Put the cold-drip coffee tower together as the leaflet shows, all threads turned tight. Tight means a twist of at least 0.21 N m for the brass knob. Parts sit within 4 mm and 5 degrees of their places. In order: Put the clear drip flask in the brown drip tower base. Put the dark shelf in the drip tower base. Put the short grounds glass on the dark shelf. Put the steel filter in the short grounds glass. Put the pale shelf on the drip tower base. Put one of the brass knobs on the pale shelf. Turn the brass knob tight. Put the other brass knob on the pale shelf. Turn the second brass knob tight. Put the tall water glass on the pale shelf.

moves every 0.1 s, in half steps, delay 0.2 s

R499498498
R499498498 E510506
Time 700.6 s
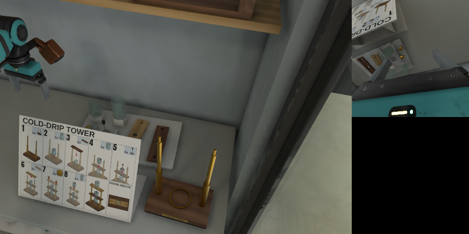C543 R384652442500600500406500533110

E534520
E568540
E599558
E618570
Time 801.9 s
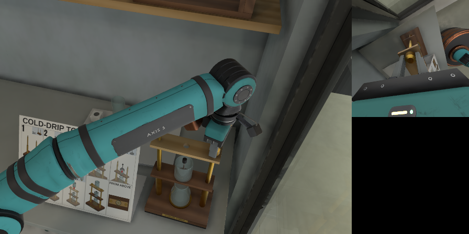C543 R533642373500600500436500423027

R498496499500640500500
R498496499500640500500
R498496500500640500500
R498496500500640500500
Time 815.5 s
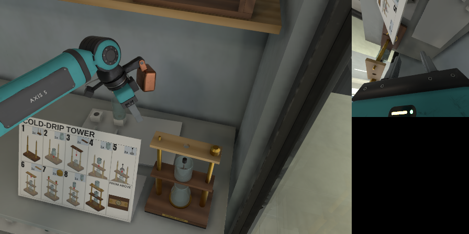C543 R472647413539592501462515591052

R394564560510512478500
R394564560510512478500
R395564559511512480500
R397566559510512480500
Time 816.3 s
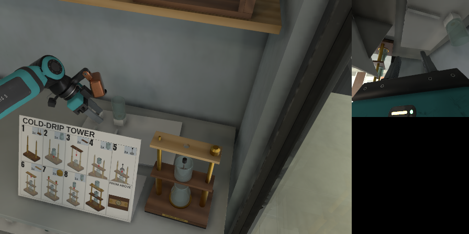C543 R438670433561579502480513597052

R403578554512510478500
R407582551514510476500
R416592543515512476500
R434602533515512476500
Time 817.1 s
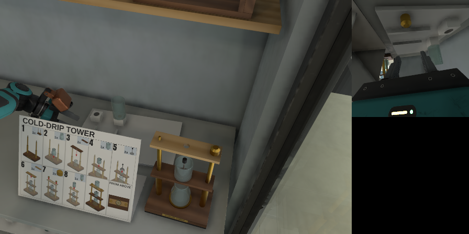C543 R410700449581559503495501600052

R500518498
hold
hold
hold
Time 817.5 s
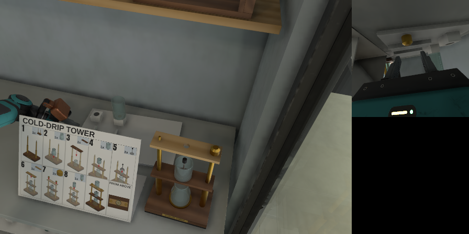C543 R409707449582557503496500600052

hold
hold
hold
R504498496
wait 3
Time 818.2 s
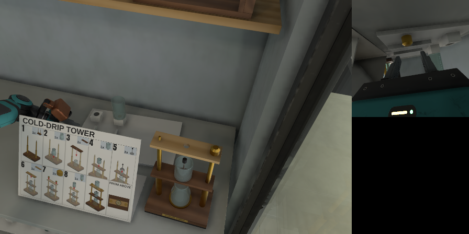C543 R410707449582557503496500600052

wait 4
R502512498
R502528498
R500542500
R500546498
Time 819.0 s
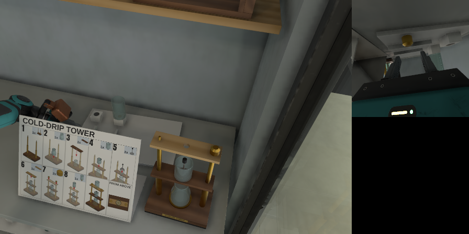C543 R410709449582557504496500600052

R500538498
R500526498
R500514498
hold
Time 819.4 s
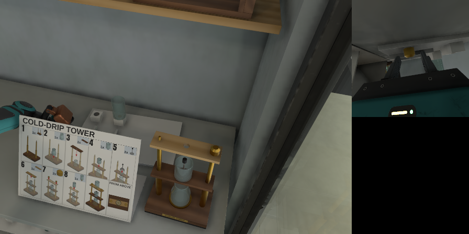C543 R410716449582557503496500600052

hold
hold
R500498498500500500466
hold
hold
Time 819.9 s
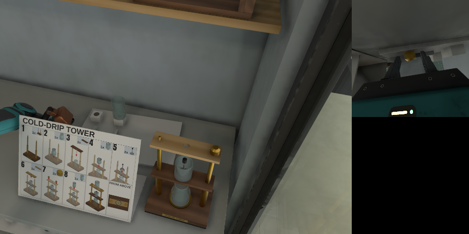C543 R410717449582557503496500600052

hold
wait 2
R502476498
R502452498
R502418496
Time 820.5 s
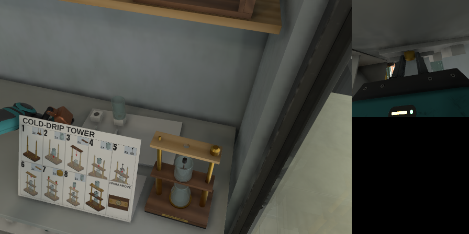C543 R410717449582557503496500600027

R504392496500498502500
R514376493500494504500
R527368489498490506500
R543370484495484510500
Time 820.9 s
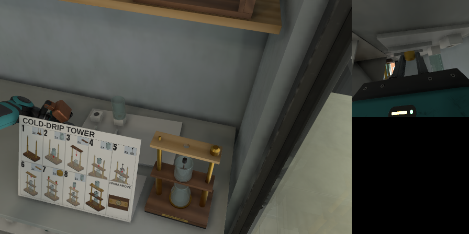C543 R410704449582558504495501600027

R556374480495478512500
R569382474495472514500
R576390471494468515500
R585398466495464515500
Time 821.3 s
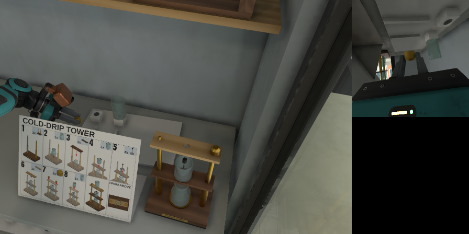C543 R417683447577563510485503599027

R589406458495462515500
R591412449496458513500
R592418441498456512500
R592426434500454511500
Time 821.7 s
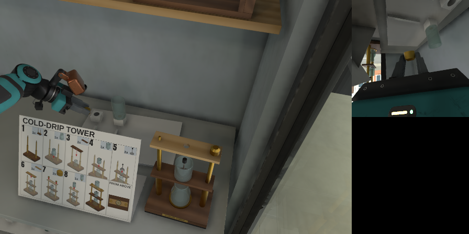C543 R432667441567570522465504594027

R593430430500452509500
R591436426501452505500
R591440422504452505500
R590444418506452502500
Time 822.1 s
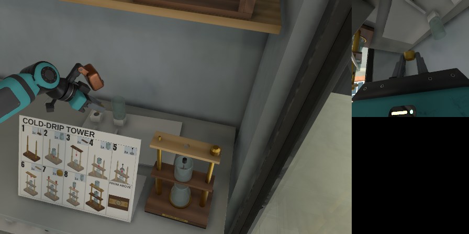C543 R447655430554575538441502581027

R591446415507450501500
R589448414510450499500
R589450413512452498500
R591450413514452495500
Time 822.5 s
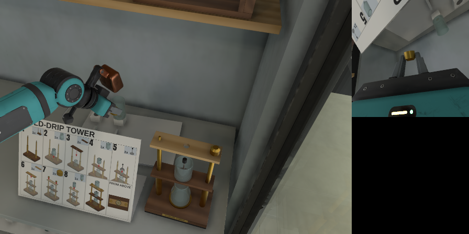C543 R463646417539575554421498561027

R589448412515452493500
R590448413518454491500
R588450412519454489500
R586454414521456488500
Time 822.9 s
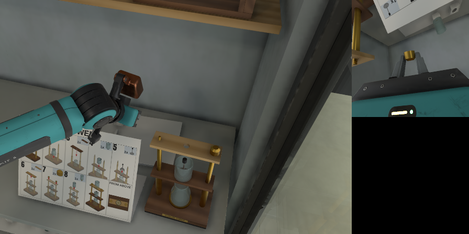C543 R478638402523570568407496536027

R581464419521460488500
R559490441517472492500
R533514465509484495500
R511524487504492498500
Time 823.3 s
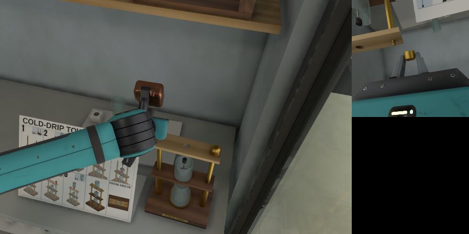C543 R493631388509560580401499512027

R500518496
R498508498
hold
hold
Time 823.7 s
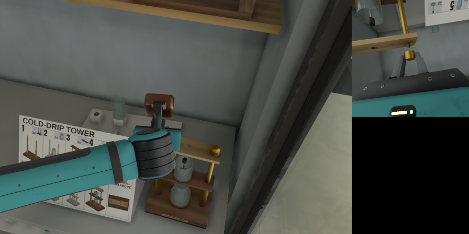C543 R496635386506557582400500507027

hold
hold
hold
R494496498
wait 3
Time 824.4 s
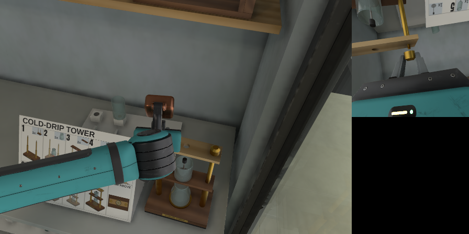C543 R495635386506557582400500507027

R496498498
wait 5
R498502500
R498508500
R498512500
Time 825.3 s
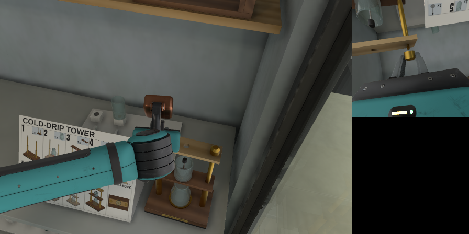C543 R495635386506557582400500507027

R496514498
R496514498
R496512498
hold
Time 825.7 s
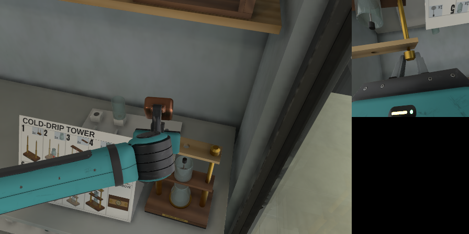C543 R495638386506557582400500507027

hold
R496500500
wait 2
R496500500500500500519
hold
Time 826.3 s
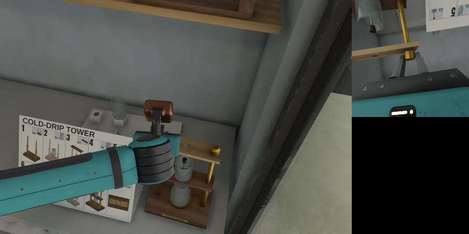C543 R495639386506557582400500507027

hold
hold
R498496498496496500500
R498496498490492499500
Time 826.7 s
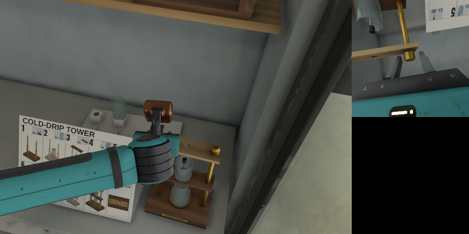C543 R495639386506557582400500507046

R498494498482484499500
R496492496474474499500
R496494496466468499500
R496496496462464498500
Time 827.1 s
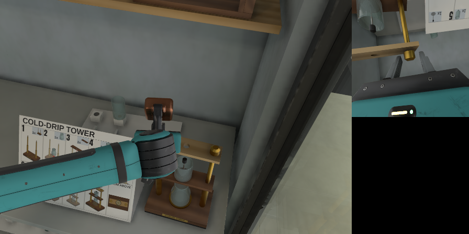C543 R495639386500564577400501499046

R496496498462462494500
R496498496462462494500
R497498495463462492500
R497500497461462489500
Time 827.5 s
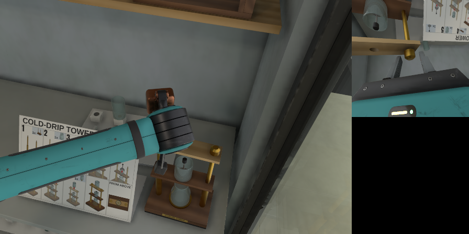C543 R495639385487579560402501478046

R497500497461460485500
R497500497462460483500
R498500495463460480500
R498500495465460481500
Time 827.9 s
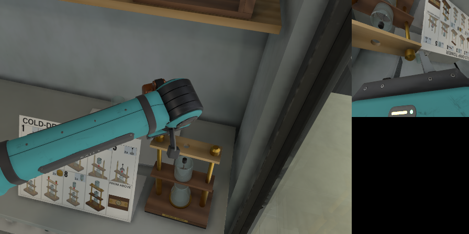C543 R495639385483591537410501456046

R497500496464460478500
R498500496467460474500
R498500496470456473500
R498498496475450474500
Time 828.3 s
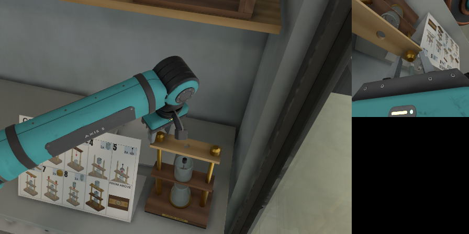C543 R495640385489598514423501437046

R498498496481442479500
R499500499489430488500
R497500500496420495500
R497500499499414498500
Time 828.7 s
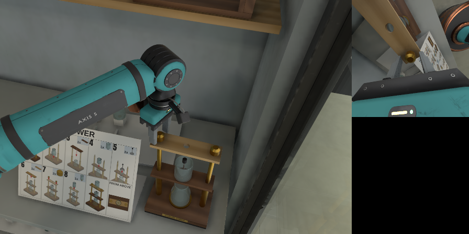C543 R495640384500600501447500415046

R497498499500414500500
R497498499500414500500
R498498498500424500491
R498498498500442500500
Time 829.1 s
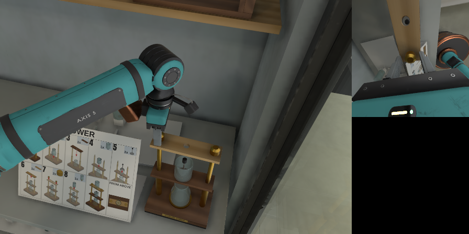C543 R495641384500600500495500400046

R496498500500464500500
R496498499500482500500
R496498499500492500481
hold
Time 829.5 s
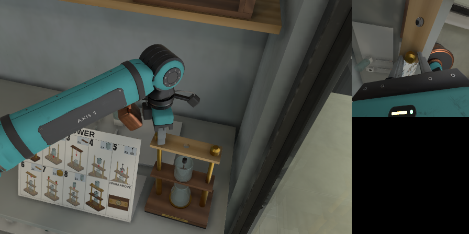C543 R495641384500600500521500402037

hold
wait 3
R498496500500544500500
R498496500500588500500
R498498500500622500500
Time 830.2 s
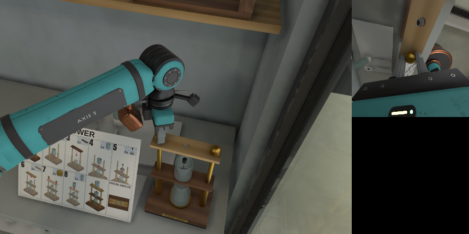C543 R495641384500600500522500402027

R498498500500632500500
R498498498500634500500
R497498499500636500500
R497498499500636500500
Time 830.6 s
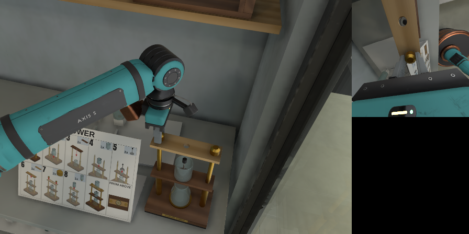C543 R495641384500600500456500410027

R496498498500636500500
R496498499500636500500
R496498498500636500500
R496498499500636500500
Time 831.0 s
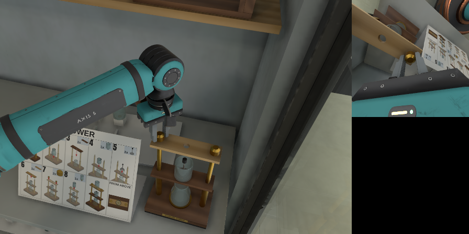C543 R495641384500600500405500468027

R496498498500634500500
R496498499500634500500
R497498499500636500500
R497498499500636500500
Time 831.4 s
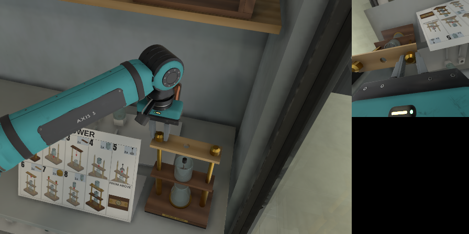C543 R495641384500600500410500544027

R496498498500636500500
R496498499500636500500
R496498498500636500500
R496498499500636500500
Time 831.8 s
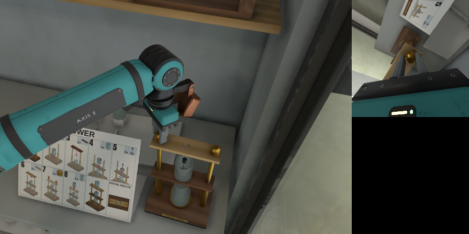C543 R495641384500600500468500595027

R496498500500634500500
R496498499500634500500
R496498500500634500500
R497498499500636500500
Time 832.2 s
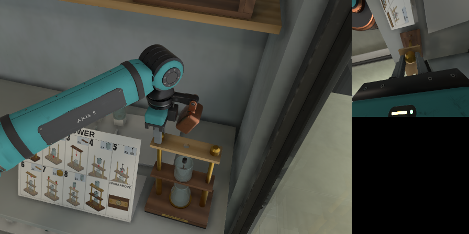C543 R495641384500600500545500589027

R497498500500636500500
R496498499500636500500
R496498500500622500500
R496498499502548500500
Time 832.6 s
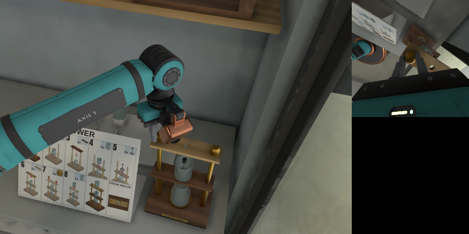C543 R495641384500600499595500531027

R496498500502462500510
R496498500500398500500
R498496500500370500500
R498496498500362500500
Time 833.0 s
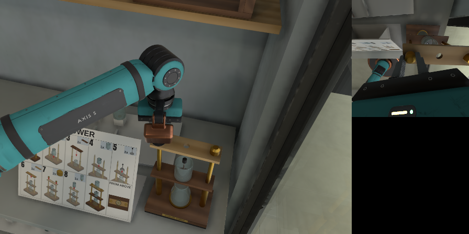C543 R495641384500600500599500511037

R497496497500362500500
R497496498501362498500
R496496499501362499500
R497498499502362499500
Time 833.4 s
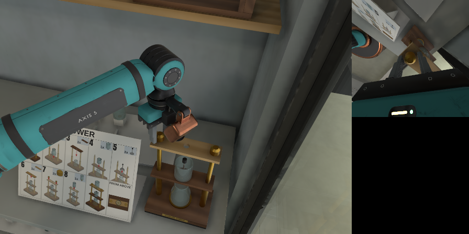C543 R495641384500600499562501579037

R497498499500362500500
R498498498500362500500
R498498498500362500500
R496496499500362500500
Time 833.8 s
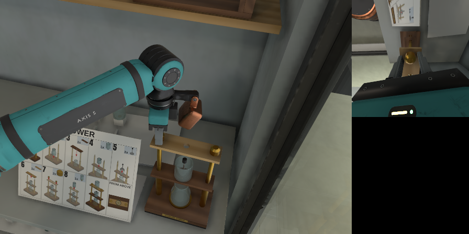C543 R495641384500600500486500599037

R496496498500362500500
R497496498500362500500
R499498499501362501500
R499498498501362502500
